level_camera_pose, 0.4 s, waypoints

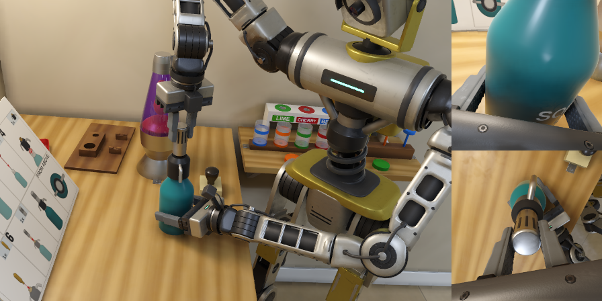R -48 464 819, -4 100 5, 83 1 56, 30. L -59 676 826, -84 23 49, 51 0 86, 81. Base. Camera 728, 6 52 85, 99 -11 0
R488616455496600505583501556030 L485669457416523549551500586081 B500500500

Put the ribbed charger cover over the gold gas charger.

R488616455496600505583501556043 L485669457416523549551500586070
